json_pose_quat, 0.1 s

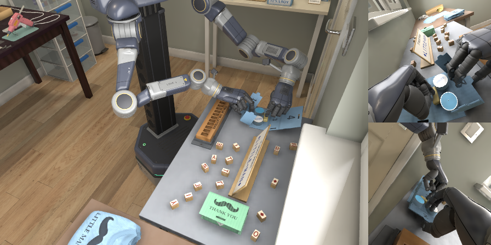R 513 24 27, 44 23 -87, 76 41 50, 30, tips 15 24 124, 24 69 125, 7 69 126, -10 40 66, -21 39 60. L 593 69 28, -17 -24 -96, -57 82 -10, 0, tips 21 -45 81, 17 -46 124, 6 -44 74, -10 -40 66, -22 -38 59. Base. Camera 1028 -680 779, -58 44 -69, 64 76 -6
{"right": {"position": [0.513, 0.024, 0.027], "rotation": [0.133, 0.495, 0.830, 0.220], "gripper": 0.030, "thumb": [0.015, 0.024, 0.124], "index": [0.024, 0.069, 0.125], "middle": [0.007, 0.069, 0.126], "ring": [-0.010, 0.040, 0.066], "little": [-0.021, 0.039, 0.060]}, "left": {"position": [0.593, 0.069, 0.028], "rotation": [0.118, 0.290, -0.945, 0.091], "gripper": 0.000, "thumb": [0.021, -0.045, 0.081], "index": [0.017, -0.046, 0.124], "middle": [0.006, -0.044, 0.074], "ring": [-0.010, -0.040, 0.066], "little": [-0.022, -0.038, 0.059]}, "base": [0.000, 0.000, 0.000]}

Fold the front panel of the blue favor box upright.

{"right": {"position": [0.520, 0.027, 0.034], "rotation": [0.134, 0.495, 0.829, 0.224], "gripper": 0.020, "thumb": [0.015, 0.029, 0.124], "index": [0.024, 0.065, 0.126], "middle": [0.007, 0.063, 0.126], "ring": [-0.010, 0.040, 0.065], "little": [-0.021, 0.039, 0.059]}, "left": {"position": [0.591, 0.070, 0.019], "rotation": [0.122, 0.287, -0.946, 0.082], "thumb": [0.021, -0.044, 0.081], "index": [0.017, -0.048, 0.124]}}
